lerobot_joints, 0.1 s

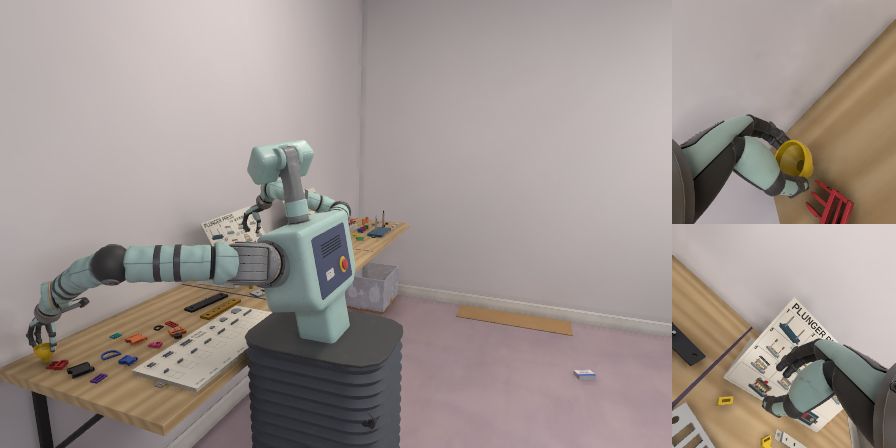R joints 28 87 7 121 105 -102 76, 468 -379 248, 0 0 -100, 99 -12 0, 36, tips 12 15 104, 20 63 105, 5 64 105. L joints 95 61 -110 63 104 -30 36, 691 362 52, 0 0 -100, -100 0 0, 48, tips 13 -9 104, 20 -69 106, 5 -70 105. Torso joints 192. Base. Camera -525 1155 687, 37 -90 -22, -92 -38 1
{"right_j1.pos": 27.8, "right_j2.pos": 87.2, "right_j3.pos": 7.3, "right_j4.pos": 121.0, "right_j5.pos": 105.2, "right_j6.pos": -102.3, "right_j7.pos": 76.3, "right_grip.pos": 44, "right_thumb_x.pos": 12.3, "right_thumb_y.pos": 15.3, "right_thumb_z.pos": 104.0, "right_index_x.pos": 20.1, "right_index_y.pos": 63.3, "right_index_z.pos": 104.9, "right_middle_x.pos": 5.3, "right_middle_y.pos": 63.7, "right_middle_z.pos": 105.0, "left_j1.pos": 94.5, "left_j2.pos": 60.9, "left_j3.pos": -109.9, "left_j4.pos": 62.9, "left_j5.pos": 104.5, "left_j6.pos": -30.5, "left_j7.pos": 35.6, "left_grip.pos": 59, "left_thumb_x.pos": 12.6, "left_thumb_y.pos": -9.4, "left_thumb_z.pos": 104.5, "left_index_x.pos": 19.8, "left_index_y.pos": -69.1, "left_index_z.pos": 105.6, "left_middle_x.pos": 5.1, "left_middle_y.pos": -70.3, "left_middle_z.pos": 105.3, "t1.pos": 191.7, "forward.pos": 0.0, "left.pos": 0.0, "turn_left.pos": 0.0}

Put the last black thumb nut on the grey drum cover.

{"right_j1.pos": 32.8, "right_j2.pos": 85.7, "right_j3.pos": 0.9, "right_j4.pos": 124.4, "right_j5.pos": 103.9, "right_j6.pos": -101.1, "right_j7.pos": 77.1, "right_grip.pos": 45, "right_thumb_x.pos": 12.4, "right_thumb_y.pos": 15.5, "right_thumb_z.pos": 103.9, "right_index_x.pos": 20.1, "right_index_y.pos": 63.7, "right_index_z.pos": 104.9, "right_middle_x.pos": 5.1, "right_middle_y.pos": 63.4, "right_middle_z.pos": 105.1, "left_j1.pos": 96.9, "left_j2.pos": 62.8, "left_j3.pos": -109.2, "left_j4.pos": 64.8, "left_j5.pos": 105.4, "left_j6.pos": -33.5, "left_j7.pos": 36.0, "left_grip.pos": 41, "left_thumb_x.pos": 12.9, "left_thumb_y.pos": -20.6, "left_thumb_z.pos": 103.5, "left_index_x.pos": 19.2, "left_index_y.pos": -62.3, "left_index_z.pos": 105.3, "left_middle_x.pos": 4.7, "left_middle_y.pos": -64.6, "left_middle_z.pos": 104.5, "t1.pos": 191.8, "forward.pos": 0.1, "left.pos": 0.2, "turn_left.pos": 0.0}
